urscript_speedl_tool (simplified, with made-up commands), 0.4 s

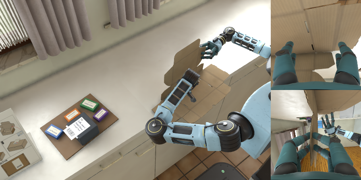R 341 969 1079, -78 20 -60, 60 -4 -80, 0, tips 18 -15 128, 19 -3 126, -19 -2 125, -19 -14 128. L 181 1060 850, -17 96 24, -84 -1 -54, 112, tips 19 66 131, 19 -66 131, -19 -66 131, -19 66 131. Base. Camera 1119, -4 76 65, 100 5 0

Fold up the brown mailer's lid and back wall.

right: speedl(in_tool([0.001, -0.002, 0.000, -0.01, 0.00, 0.02]), a=5)
right: rq_move(255)
right: set_thumb([0.000, 0.000, 0.000])
right: set_index([0.000, 0.000, 0.000])
right: set_middle([0.000, 0.000, 0.000])
right: set_ring([0.000, 0.000, 0.000])
left: speedl(in_tool([-0.024, -0.179, 0.060, 0.03, 0.62, 0.15]), a=5)
left: rq_move(0)
left: set_thumb([0.000, 0.000, 0.000])
left: set_index([0.000, 0.000, 0.000])
left: set_middle([0.000, 0.000, 0.000])
left: set_ring([0.000, 0.000, 0.000])
set_base([0.000, 0.000, 0.000])
